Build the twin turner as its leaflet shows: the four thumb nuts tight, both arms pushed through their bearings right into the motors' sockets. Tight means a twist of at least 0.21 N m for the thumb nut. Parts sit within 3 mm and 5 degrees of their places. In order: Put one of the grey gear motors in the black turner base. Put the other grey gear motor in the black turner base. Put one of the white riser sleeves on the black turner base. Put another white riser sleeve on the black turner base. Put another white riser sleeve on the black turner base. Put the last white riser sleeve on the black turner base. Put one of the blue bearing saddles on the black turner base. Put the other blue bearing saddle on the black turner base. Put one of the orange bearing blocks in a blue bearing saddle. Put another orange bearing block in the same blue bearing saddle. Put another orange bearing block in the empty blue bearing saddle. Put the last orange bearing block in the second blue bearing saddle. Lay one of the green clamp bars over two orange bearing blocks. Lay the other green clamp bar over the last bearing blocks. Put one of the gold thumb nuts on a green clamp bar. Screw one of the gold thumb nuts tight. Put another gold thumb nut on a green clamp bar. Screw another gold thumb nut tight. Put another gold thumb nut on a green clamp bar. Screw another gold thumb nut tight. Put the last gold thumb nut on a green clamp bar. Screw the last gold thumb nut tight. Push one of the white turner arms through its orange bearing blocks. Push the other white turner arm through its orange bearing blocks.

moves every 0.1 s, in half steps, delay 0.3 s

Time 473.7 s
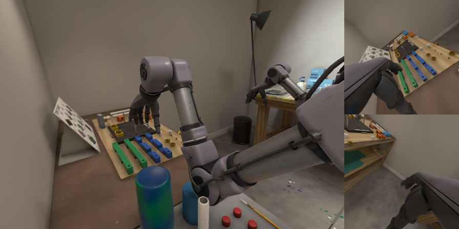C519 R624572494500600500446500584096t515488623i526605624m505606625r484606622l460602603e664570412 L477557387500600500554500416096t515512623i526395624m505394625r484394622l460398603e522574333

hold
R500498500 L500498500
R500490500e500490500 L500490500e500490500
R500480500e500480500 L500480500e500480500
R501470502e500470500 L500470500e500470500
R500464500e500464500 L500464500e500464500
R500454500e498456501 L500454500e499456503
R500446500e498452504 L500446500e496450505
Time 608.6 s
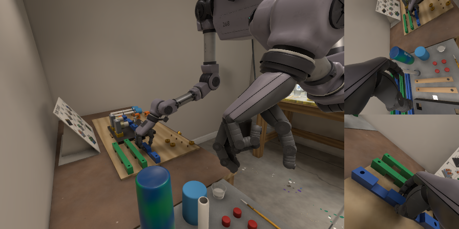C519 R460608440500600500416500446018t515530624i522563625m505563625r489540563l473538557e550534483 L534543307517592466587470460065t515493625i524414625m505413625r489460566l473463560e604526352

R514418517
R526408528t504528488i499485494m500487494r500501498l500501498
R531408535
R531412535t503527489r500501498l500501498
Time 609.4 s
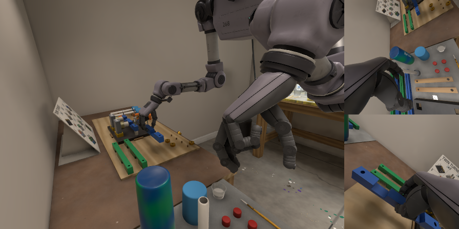C519 R465585446499600500416500447018t515530624i522563625m505563625r488541558l473539553e560532492 L534543307517593466587470460065t515493625i524414625m505413625r489460566l473463560e604526352

R505486507
hold
hold
hold
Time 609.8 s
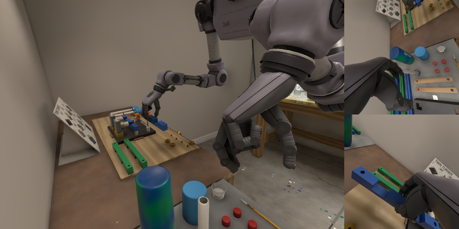C519 R470573451500600500416500446018t514530624i522563625m505563625r488542556l472540551e563531497 L534543307517593466587470460065t515493625i524414625m505413625r489460566l473463560e604526352

B499498500
B498490500
R500498500 B497477500
B496464501
B495454501
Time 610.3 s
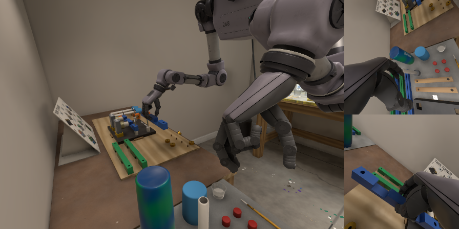C519 R470572451500600500416500446018t514530624i522563625m505563625r488542556l472540551e563531498 L534543307517592466587470460065t515493625i524414625m505413625r489460566l473463560e604526352

B493444501
B492439501
B492435501
B492434501
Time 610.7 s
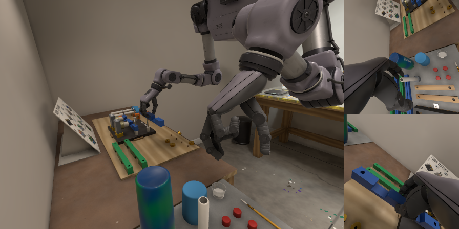C519 R465571463500600500416500446018t514530624i522563625m505563625r488542556l472540551e558531509 L529543319517592466587470460065t515493625i524414625m505413625r489460566l473463560e599526364

B492436501
B492439501
B493445500
B494452500
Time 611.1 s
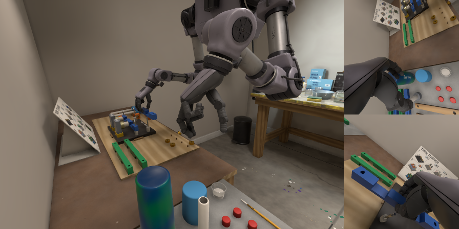C519 R453571487500600500416500446018t514530624i522563625m505563625r488542556l472540551e546531534 L517543344517592466587470460065t515493625i524414625m505413625r489460566l473463560e587526389

R500500500 B495462500
B497475501
B498487501
hold
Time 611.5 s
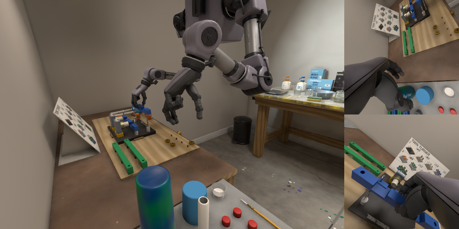C519 R444571507500600500416500446018t514530624i522563625m505563625r488542556l472540551e535531556 L508543364517592466587470461065t515493625i524414625m505413625r489460566l473463560e577526411

hold
hold
hold
hold
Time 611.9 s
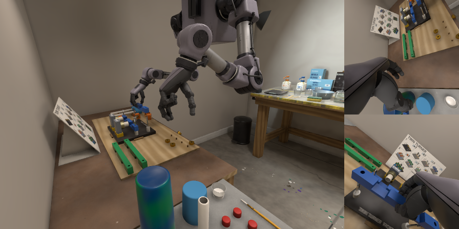C519 R440571516500600500416500446018t514530624i522563625m505563625r488542556l472540551e532531563 L505543372517592466587470461065t515493625i524414625m505413625r489460566l473463560e574526417

R500500500
R500508500
R503518501
R503518501
R502512499
